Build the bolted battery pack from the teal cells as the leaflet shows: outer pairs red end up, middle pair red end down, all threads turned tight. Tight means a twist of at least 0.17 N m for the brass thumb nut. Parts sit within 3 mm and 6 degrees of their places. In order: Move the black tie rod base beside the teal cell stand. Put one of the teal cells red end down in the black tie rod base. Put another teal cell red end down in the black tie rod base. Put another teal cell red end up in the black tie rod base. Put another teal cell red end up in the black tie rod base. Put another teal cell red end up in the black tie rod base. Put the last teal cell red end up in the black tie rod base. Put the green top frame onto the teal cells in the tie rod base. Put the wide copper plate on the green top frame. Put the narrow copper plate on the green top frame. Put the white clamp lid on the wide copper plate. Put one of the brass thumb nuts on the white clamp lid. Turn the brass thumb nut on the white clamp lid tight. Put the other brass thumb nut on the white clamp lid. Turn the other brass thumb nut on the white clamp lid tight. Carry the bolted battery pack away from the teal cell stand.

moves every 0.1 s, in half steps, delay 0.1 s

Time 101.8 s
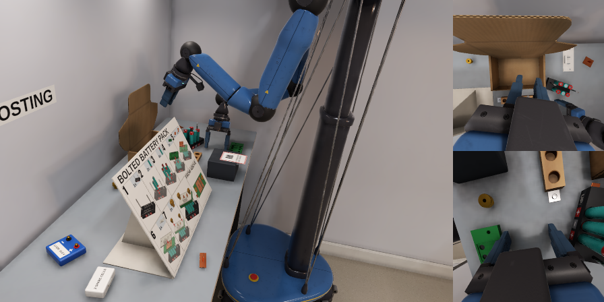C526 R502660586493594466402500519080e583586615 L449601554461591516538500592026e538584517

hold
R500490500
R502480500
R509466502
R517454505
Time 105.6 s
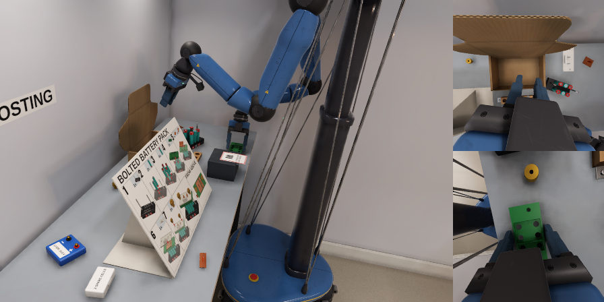C526 R525660589494594466401500516060e605582618 L449601554461591516538500592026e538584517

hold
R500494500
R500486500500500500490
R494474499500502500500
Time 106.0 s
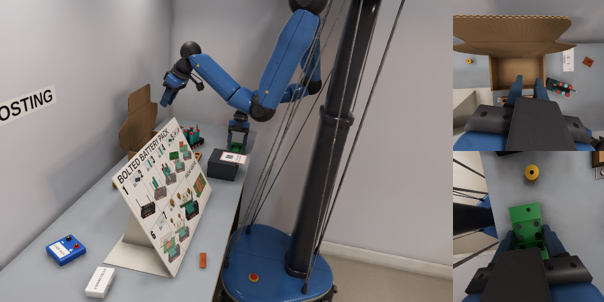C526 R525659589495594466401500516060e605582618 L449601554461591516538500592026e538584517

R485460499500504500500
R471452496500508500500
R453448491500514500500
R434450487500518500500
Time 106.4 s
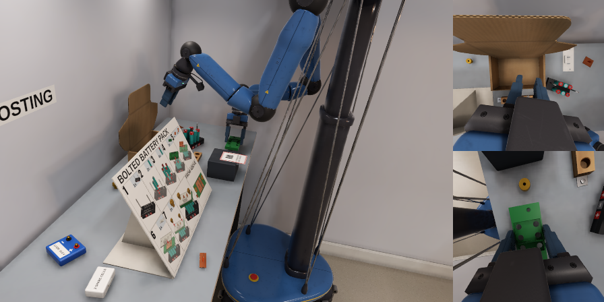C526 R521651588493594467402500521060e604582618 L449601554461590516538500592026e538584517

R421454486500522500500
R416456487500524500500
R415458485500526500500
R419460486500524500500
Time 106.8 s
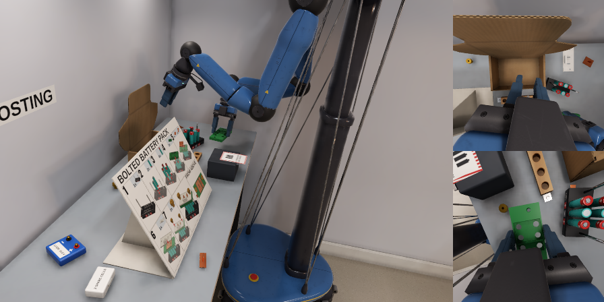C526 R504640585487594468407500538060e592585617 L449601554461591516538500592026e538584517

R428464488500520500500
R447472491500516500500
R464482495500512500500
R481488498
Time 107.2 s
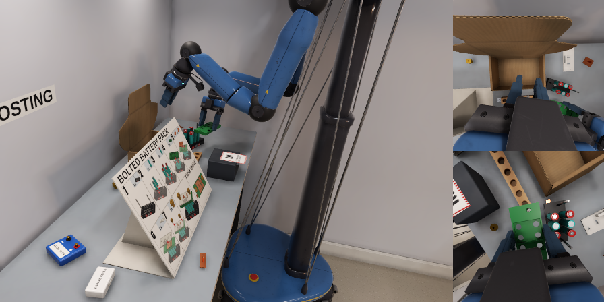C526 R490634582483594471414500551060e578586615 L449601554461591516538500592026e538584517

R494494499
hold
hold
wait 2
R493500504
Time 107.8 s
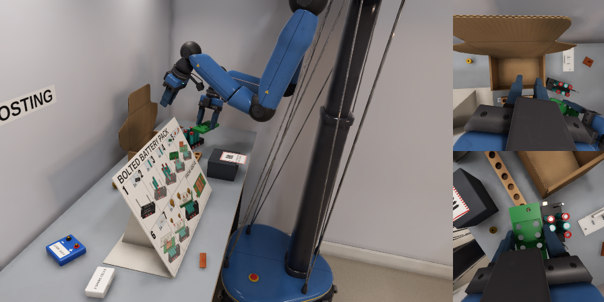C526 R488633582483594471414500552060e576586614 L449601554461591516538500592026e538584517

R484500510
R471500518
R460500525
R453502528500500502500
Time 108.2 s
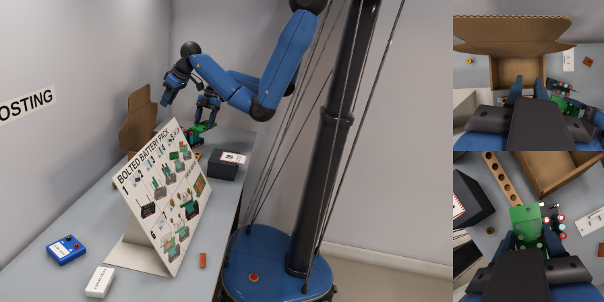C526 R484633584483594471414501552060e573586614 L449601554461590516538500592026e538584517

R453502530
R460504525
R469504519
R482504512
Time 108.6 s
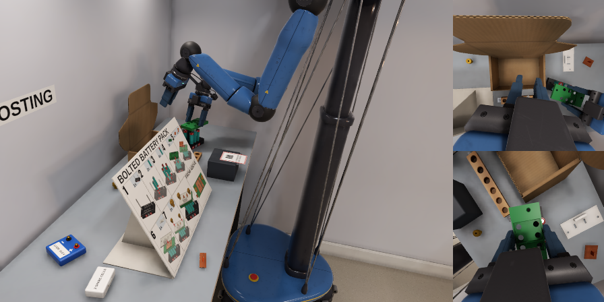C526 R474634590482594471414500551060e564585614 L449601554461591516538500592026e538584517

R493504506
R498504500
hold
hold
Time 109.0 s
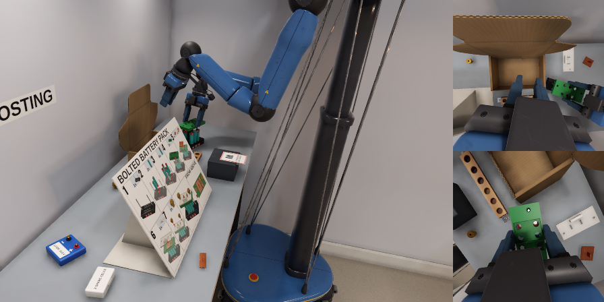C526 R472635592482594471414500552060e562585614 L449601554461591516538500592026e538584517

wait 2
R502502500
R502506500
R500508500
R500508500
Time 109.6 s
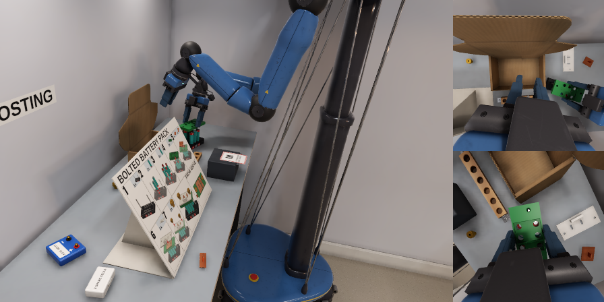C526 R472636592482594471414500552060e562585614 L449601554461591516538500592026e538584517

R500510500
R500510500
R500508500
R500508500
